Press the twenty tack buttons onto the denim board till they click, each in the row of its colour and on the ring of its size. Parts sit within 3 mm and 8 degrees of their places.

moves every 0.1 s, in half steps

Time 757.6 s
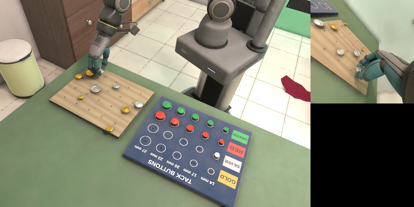C549 R467626394498600497445497417011t512527604i520551605m506550605e531553472

R562458442500492500500
R586474422500492500500
R597488413500492500500
R602496408498490500500
R602498406498490500500
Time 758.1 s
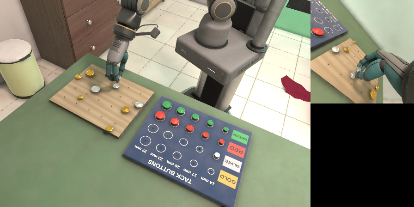C549 R484621378498600497450497413011t512527604i520551605m506550605e538548464

R604500406500490498500
R604500406500490498500
R604498404500490500500
R602498406498490500500
R604500406498492500500
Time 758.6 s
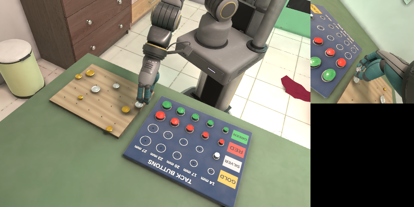C549 R507621358499600497457497410011t512527604i520551605m506550605e544547452

R604500406500492500500e518514440
R604500406500490500500
R602500408500490500500t502504499
R595504413498490500500
R586508422498492500500
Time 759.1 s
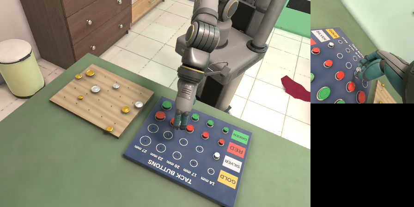C549 R529621338499600497463497407011t513527605i520551605m506550605e548551438

R569516437498492500500
R553524453500492500500
R531528471
R518524486
R504516496
